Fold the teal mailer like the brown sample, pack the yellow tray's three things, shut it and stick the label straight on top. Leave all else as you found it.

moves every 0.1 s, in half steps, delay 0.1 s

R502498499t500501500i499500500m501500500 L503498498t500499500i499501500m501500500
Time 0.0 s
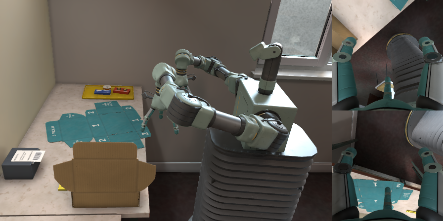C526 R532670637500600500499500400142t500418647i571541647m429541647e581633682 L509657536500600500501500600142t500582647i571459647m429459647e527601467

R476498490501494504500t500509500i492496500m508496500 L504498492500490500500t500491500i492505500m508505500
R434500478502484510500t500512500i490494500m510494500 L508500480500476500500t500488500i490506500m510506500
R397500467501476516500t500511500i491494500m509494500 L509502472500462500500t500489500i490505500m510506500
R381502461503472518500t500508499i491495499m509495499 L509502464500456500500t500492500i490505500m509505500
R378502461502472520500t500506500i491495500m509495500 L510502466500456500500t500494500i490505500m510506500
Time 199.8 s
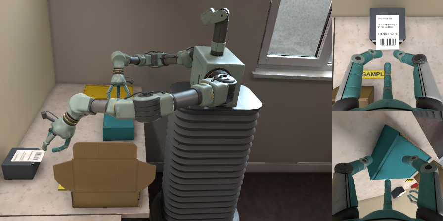C526 R448679631508588454514453413076t500454647i540523647m460523646e495639706 L398675506443582494450471582030t500523647i519489646m480489646e497611485

L499504498
L488520496
L479538498
L472546498
L471540496
L472524498
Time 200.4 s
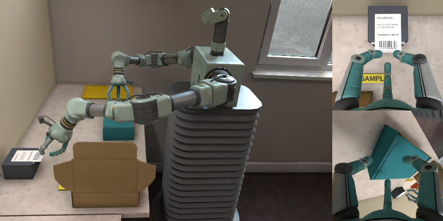C526 R448679632508588454514453413076t500454647i540523647m460523646e495639706 L395681505443582494450471582030t500523647i519489646m480489646e494615489

L475508495
L475500495
L481500496
L490500500
hold
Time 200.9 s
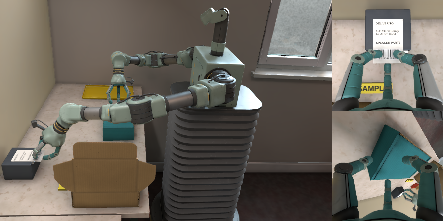C526 R448679632508588454514453413076t500454647i540523647m460523646e495639706 L388684504443582494450471582030t500523647i519489646m480489646e490620497

hold
L504496499t500498499i498501499m502501499
Lt500493497i492505496m508505496
Lt500497499i497502499m503502499
L503496501t500493498i492505497m508505497
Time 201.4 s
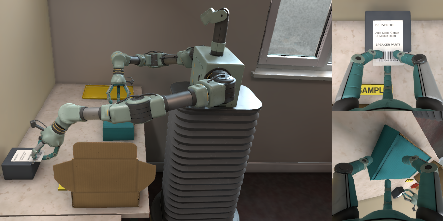C526 R448679632508588454514453413076t500454647i540523647m460523646e495639706 L387684504443582494450471582025t500521646i517490645m483490645e490620498

Lt500490496i486507493m513508493
Lt500488494i485508491m516509491
Lt500493496i489504494m512507493
L503502501t500494497i492502496m511507494
Lt500493497i492501497m512507494
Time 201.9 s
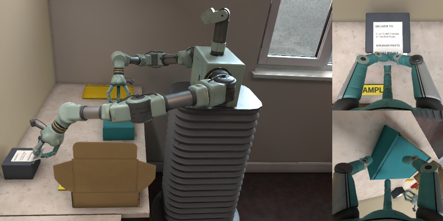C526 R449679632508588454514453413076t500454647i540523647m460523646e495639706 L387683504443582494450471582005t500512642i507499639m490494642e489620499

hold
L503502498t500493497i492501497
L502502499t500493497i492502497m512508493
L502502499t500493497
Lt500493497m513507493
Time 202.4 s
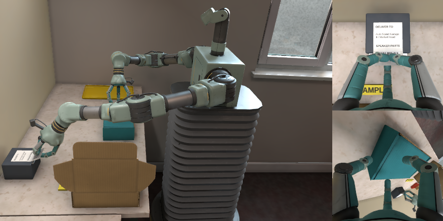C526 R449679632508588454514453413076t500454647i540523647m460523646e495639706 L387683504443582494450471582003t500510642i506500639m490494642e489620499

Li492502497m513507493
L500504500
hold
L500504500t500492497i491502496m513508493
hold
